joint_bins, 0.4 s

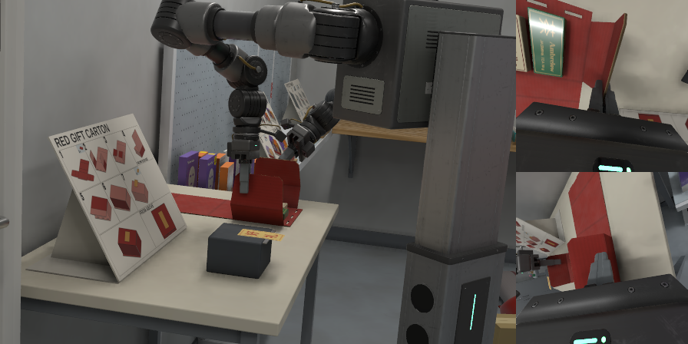R joints 76 29 -108 97 -22 5 125, 514 -17 105, 5 75 -66, 47 -60 -64, 0. L joints 93 27 -122 124 -65 -7 41, 366 218 94, -13 5 -99, -60 79 12, 2. Torso joints 850. Base. Camera -1063 1398 506, 75 -64 -20, -64 -77 7

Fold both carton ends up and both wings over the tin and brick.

125 129 129 135 132 116 127 1 127 133 131 127 134 125 122 65 128 128 128 128
